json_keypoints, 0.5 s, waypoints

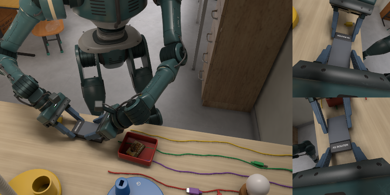R 388 -227 18, 37 55 -75, 84 -55 0, 59. L 425 -172 32, -42 -64 -64, -84 55 0, 59. Base. Camera 956 -160 676, -68 23 -70, 31 95 1
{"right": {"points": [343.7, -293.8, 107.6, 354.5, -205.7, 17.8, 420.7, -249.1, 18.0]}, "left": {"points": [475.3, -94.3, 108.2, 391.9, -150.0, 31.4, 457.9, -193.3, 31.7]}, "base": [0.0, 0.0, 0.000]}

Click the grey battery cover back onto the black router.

{"right": {"points": [342.8, -293.0, 107.2, 360.3, -208.1, 18.2, 414.2, -243.6, 18.3]}, "left": {"points": [472.3, -94.9, 88.8, 396.4, -153.3, 9.6, 450.8, -188.4, 9.9]}, "base": [0.4, -0.2, -0.001]}
